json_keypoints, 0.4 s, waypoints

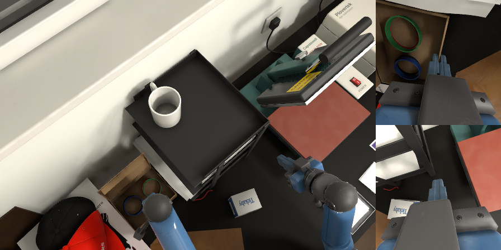R 553 -278 919, 70 -9 -71, -13 -99 0, 0. L 704 101 780, 10 0 -100, -99 -3 -10, 4. Camera 555 106 1891, 26 -23 -94, -66 -76 0
{"right": {"points": [468.5, -267.2, 1003.3, 554.0, -268.2, 918.5, 551.4, -288.0, 918.5]}, "left": {"points": [691.9, 100.9, 899.0, 691.7, 101.1, 778.4, 715.9, 101.9, 780.8]}}

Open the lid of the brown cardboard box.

{"right": {"points": [468.4, -267.1, 1003.5, 553.9, -268.1, 918.8, 551.4, -287.9, 918.8]}, "left": {"points": [708.8, 101.6, 898.9, 707.5, 102.0, 778.1, 734.4, 103.3, 780.9]}}
